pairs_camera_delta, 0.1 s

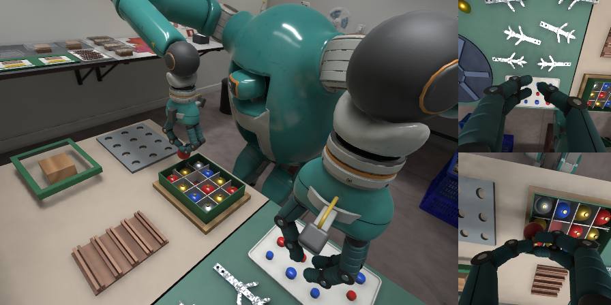R -126 -9 637, -12 81 58, 86 37 -35, 0, tips 0 -10 130, 12 9 131, -12 5 129. L 99 134 297, -10 81 57, -74 -45 51, 7, tips 0 13 146, 12 -12 147, -12 -12 146. Base. Camera 478, 10 -81 -58

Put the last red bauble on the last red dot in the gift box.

R: position x=+28 y=+24 z=-23 rotation rx=-0.3 ry=+0.0 rz=-0.1 grip=-1 thumb thumb_x=+0 thumb_y=+2 thumb_z=-1 index index_x=+0 index_y=-2 index_z=-2 middle middle_x=+0 middle_y=+0 middle_z=+0 | L: position x=+0 y=+0 z=+0 grip=-1 thumb thumb_x=+0 thumb_y=+0 thumb_z=+0 index index_x=+0 index_y=+0 index_z=+0 middle middle_x=+0 middle_y=+0 middle_z=+0 | base forward=+0 left=+0 turn_left=+0.0
